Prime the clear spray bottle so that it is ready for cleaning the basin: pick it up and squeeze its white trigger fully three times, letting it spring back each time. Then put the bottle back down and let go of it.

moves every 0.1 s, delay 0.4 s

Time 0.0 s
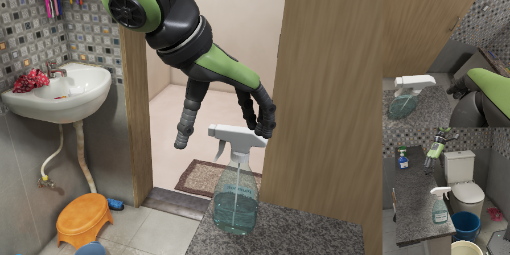C528 R509561354500600500591500542096t515488623i521606624m504606625r487607622e438461330

hold
R498497500501500498500
R494493500503499495500
R490488500506499491500
R487484500509499487500
R487484501511500484500
R489486504511501484500
R492489506511503485500
R495491509511505485500
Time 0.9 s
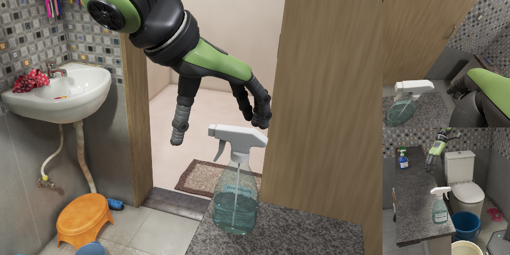C528 R507558355509599506590490542096t515488623i521606624m504606625r487607622e433462324

R498494511510507485500
R500496513510508485500
R503497516509510486500
R507499521509512487500
R511501526507514489500
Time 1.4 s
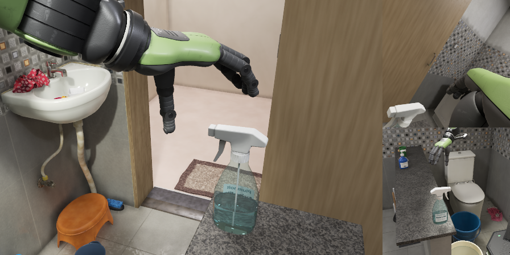C528 R504551358536590523584458533096t515488623i521606624m504606625r487607622e414482303

R516502532504515493500
R520504537499515497500
R524505541494513503500
R524506540490509508500
R522507536488504512500
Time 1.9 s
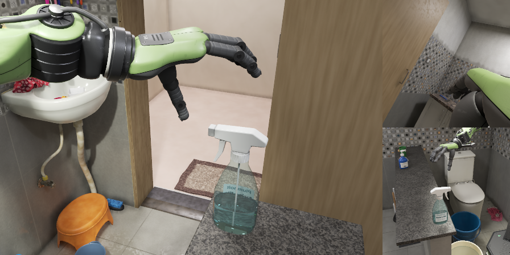C528 R508549367560576524577437509096t515488623i521606624m504606625r487607622e402523306

R518509529486500513500
R515510523486497513500
R512510518486496511500
R510510514488495510500
R508509511490495508500
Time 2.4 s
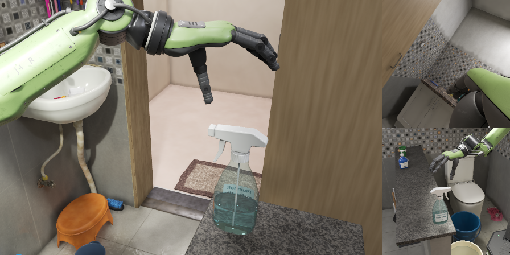C528 R519553386554584504584446504096t515488623i521606624m504606625r487607622e411552345

R506507508492496506500
R503504504495497503500
R501502502
hold
R499500500500500500500
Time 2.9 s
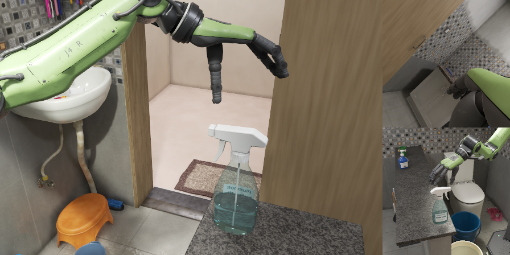C528 R524558393538592488591465520096t515488623i521606624m504606625r487607622e421551364

hold
hold
R501504500
R502509500
R503515500500499501500
R503518500
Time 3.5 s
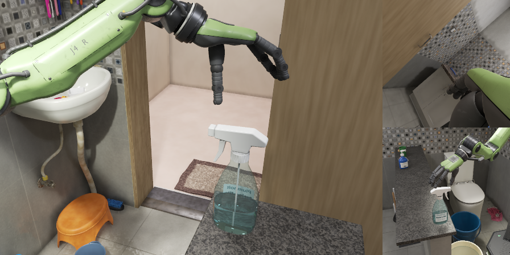C528 R524559394537592486592467523096t515488623i521606624m504606625r487607622e423550366

R503517499
R502515499
R501512498
R500508498
R499505497
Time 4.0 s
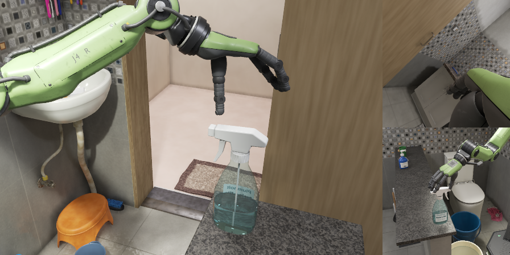C528 R525565394536592486592468524096t515488623i521606624m504606625r487607622e422551367

R499502496500501500500
R499501495
R498500495500501500500
R498500495501502500500
R497499495502502500500
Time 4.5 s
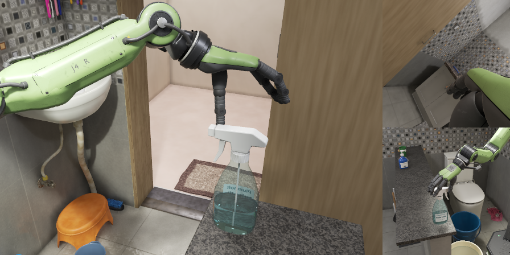C528 R526570393536592486592468524096t515488623i521606624m504606625r487607622e421552366

R497499495502503500500
R496499495502503500500
R496500494503504500500
R496500493503504500500
R496500493503504500500
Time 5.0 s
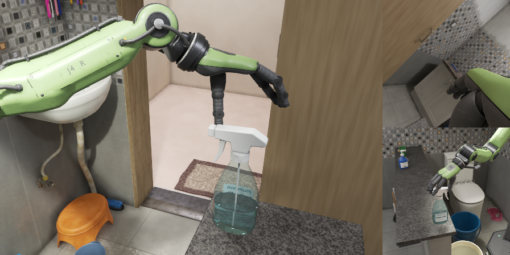C528 R525570390536593487592467521096t515488623i521606624m504606625r487607622e420552364

R497499493503504500500
R497500493503504500500
R497500493503504500500
R497500492502504500500
R497499492502504500500
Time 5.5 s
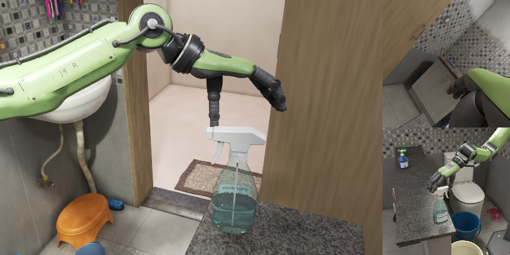C528 R523570387535593490593467513096t515488623i521606624m504606625r487607622e418553360

R497499492503504500500
R498500492503504500500
R498500492503504500500
R498500492503504500500
R498499492503504499500
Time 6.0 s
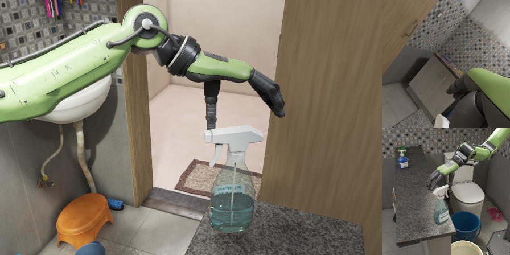C528 R521570383534594492594466505096t515488623i521606624m504606625r487607622e417553357

R499499491504505499500
R499500490504505500500
R499500490504505500500
R499500491504505499500
R500500490505506499500
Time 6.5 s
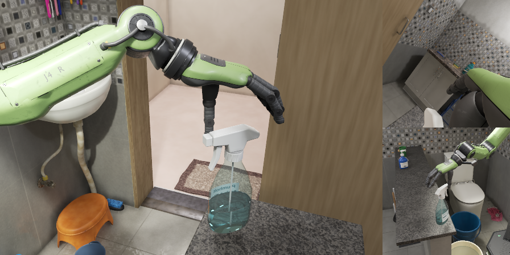C528 R520570379534594495594466496096t515488623i521606624m504606625r487607622e416553353

R500500490505506499500
R500500490504505499500
R500500492504504499500
R500500493503504499500
R500500495502503500500
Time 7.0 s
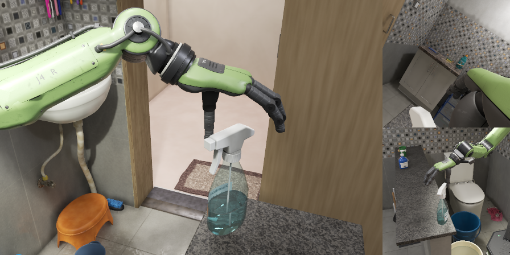C528 R520570374535594499593466484096t515488623i521606624m504606625r487607622e415552349

R500499497502502500500
R500499499
hold
hold
R499500497502502499500
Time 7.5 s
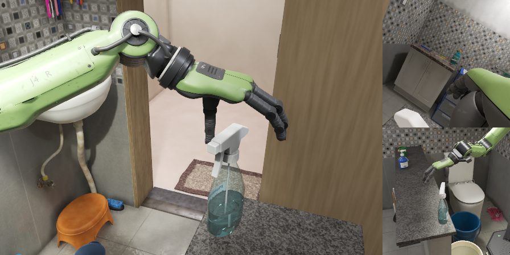C528 R520570371536593502591466476096t515488623i521606624m504606625r487607622e414551346

R498501493504504498500
R498501491505505498500
R499500490504505498500
R499500490504505499500
R500500490504504498500
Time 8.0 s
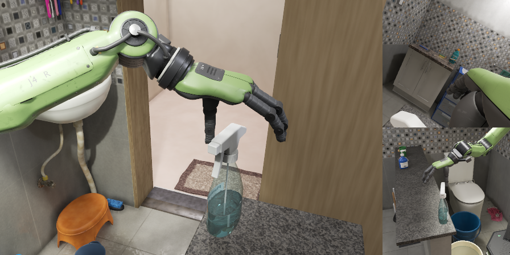C528 R520570370537593504590466473096t515488623i521606624m504606625r487607622e414551345

R500500490504504498500
R500500490504504498500
R500500491504504498500
R501500491504504498500
R502500491504504498500
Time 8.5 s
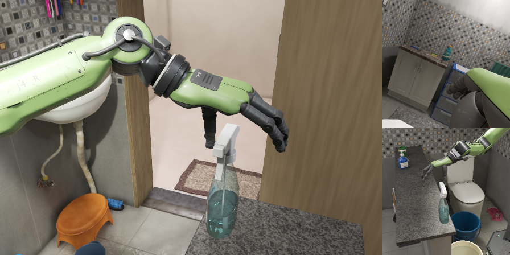C528 R520570365540591508586465463096t515488623i521606624m504606625r487607622e412550341

R502500491504503498500
R502500491503503498500
R502500491503503498500
R503500492504503498500
R503500494504503498500
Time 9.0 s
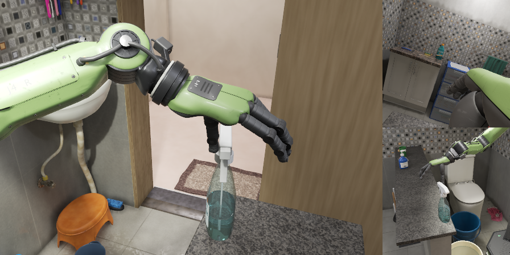C528 R520570360544589512582466455096t515488623i521606624m504606625r487607622e411548337

R504500494503502498500
R504500495503502498500
R504500495503502498500
R504500495503502498500
R505500495503502498500
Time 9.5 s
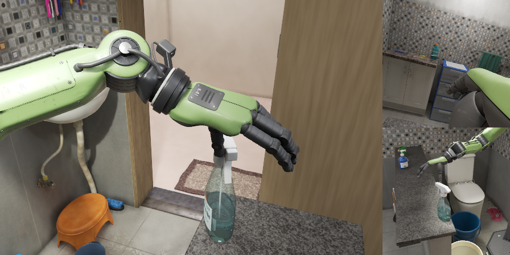C528 R522570357547587516579466449096t515488623i521606624m504606625r487607622e411547334

R505500496503502498500
R505500497503502498500
R504500497503501498500
R504500497503501498500
R505500497503501498500
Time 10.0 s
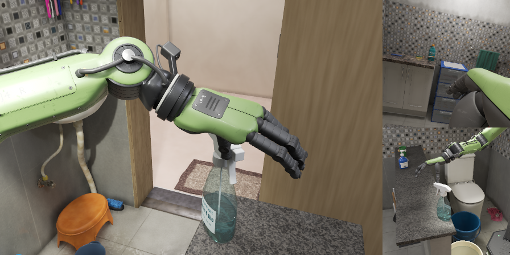C528 R524570354550584519576467444096t515488623i521606624m504606625r487607622e411546333

R505500498503501498500
R504500499
R502500499502501499500
R502500499
hold
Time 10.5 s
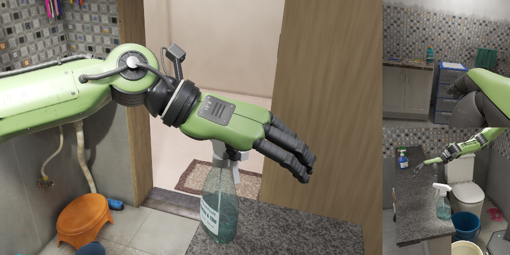C528 R527570353554581522574467441096t515488623i521606624m504606625r487607622e412546333

hold
hold
R500500501502500498500
R501500501503500497500
R502501501503500497500
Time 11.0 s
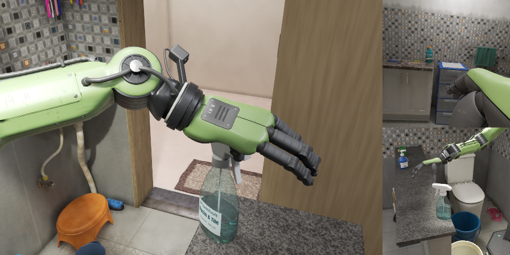C528 R528570352555580524573468440096t515488623i521606624m504606625r487607622e412546334

R503501501503500498500
R504500501503500498500
R504500501502500498500
R503500501502500498500
R502500501
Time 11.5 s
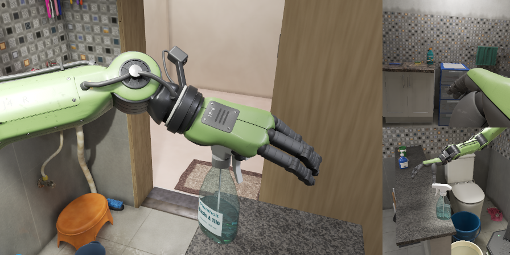C528 R529570353557578527573468439096t515488623i521606624m504606625r487607622e412546333

R502500500501500499500
hold
R501499500
hold
hold
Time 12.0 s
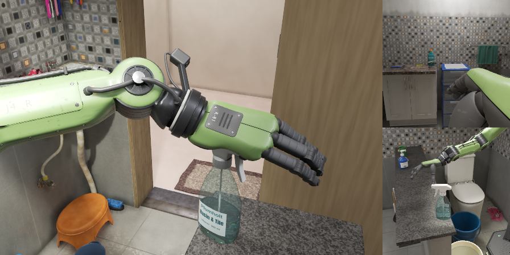C528 R530570353559575530572469438096t515488623i521606624m504606625r487607622e412546334

hold
R496502499500497498500
R492504497500494495500
R486509496501490493500
R482512496503487492500
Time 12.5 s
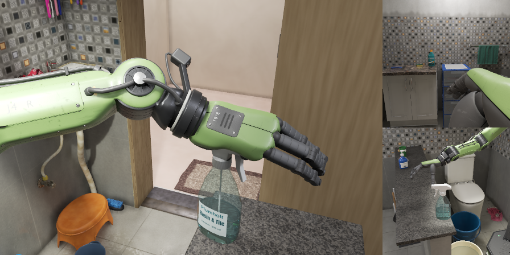C528 R531570353559575531572469438096t515488623i521606624m504606625r487607622e413546334

R481514499508487492500
R483514503512489493500
R485513505515491495500
R487513507516492496500
R488512507517493497500
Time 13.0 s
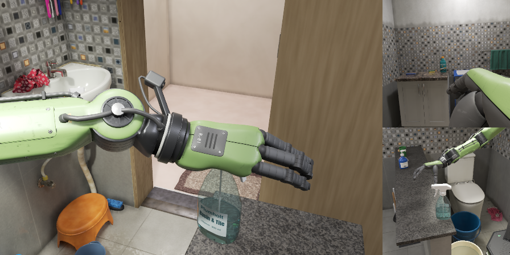C528 R525574352561568541577462448096t515488623i521606624m504606625r487607622e406545328

R489511508517494497500
R490511508518496498500
R491511509518497499500
R492510510518497499500
R493510511518498499500
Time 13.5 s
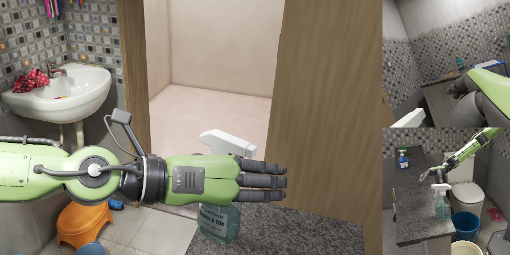C528 R518579356558548566581469450096t515488623i521606624m504606625r487607622e401546325

R494510511519498500500
R495509511518499501500
R496508510516499501500
R497507509514499501500
R497506507511499500500
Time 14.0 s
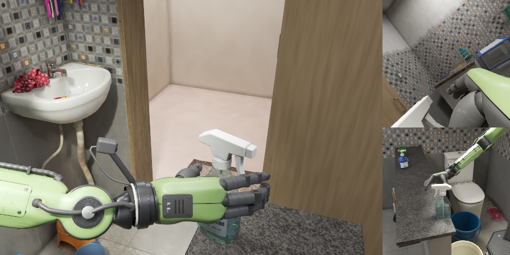C528 R514584361555522580584484447096t515488623i521606624m504606625r487607622e400551331

R498504506508499500500
R499502504505500500500
hold
hold
hold
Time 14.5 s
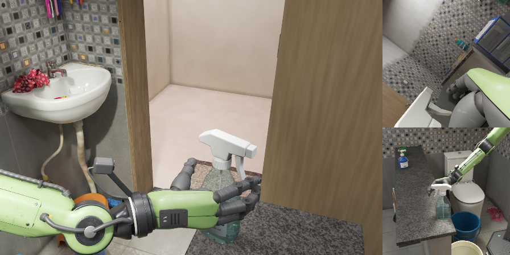C528 R512587366553502585585498447096t515488623i521606624m504606625r487607622e401555339

R502500502t500505501i500495501m500495500r500495500
R504501506499501501500
R506501510499502501500i500494501m500495500r500495500
R508501513t500503501i500499500m500499500r500496500
R508500514500502500500t500509502i500495501m500498500
R508501514t500502500i500499500m500497500
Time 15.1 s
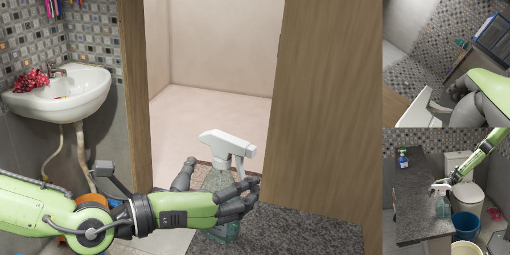C528 R512587367553499584584500447096t515489623i521604625m504605625r487606622e402555341

R507500512t500507501i500496501m500498500
R505500510499501500500t500513501i500493501m500496500
R504499507t500498499i500501499m500499500
R502500505i500503499
R501500502m500501500
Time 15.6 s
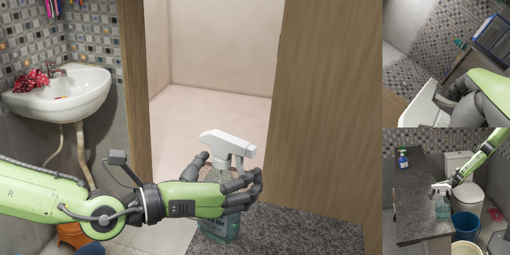C528 R516588373556500583583501444085t515498625i521597626m504600625r488599622e404556346

hold
hold
Rt500506500i500495500m500495500r500495500
hold
Rt500506500i500495500m500495500r500495500
